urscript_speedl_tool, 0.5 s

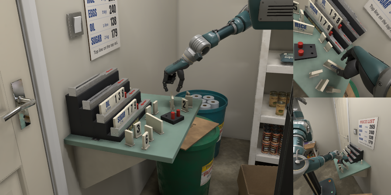R 98 446 1203, -7 100 0, -100 -7 2, 21, tips 15 22 124, 15 72 126, 7 43 74, -10 40 66, -21 39 59. Base. Camera 1331, -1 37 93, 100 4 0

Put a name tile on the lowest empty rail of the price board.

speedl(in_tool([-0.002, -0.002, 0.049, 0.00, 0.00, 0.00]), a=5)
rq_move(223)
set_thumb([0.000, 0.010, 0.000])
set_index([0.000, -0.013, 0.000])
set_middle([0.000, 0.000, 0.000])
set_ring([0.000, 0.000, 0.000])
set_little([0.000, 0.000, 0.000])
set_base([0.000, 0.000, 0.000])
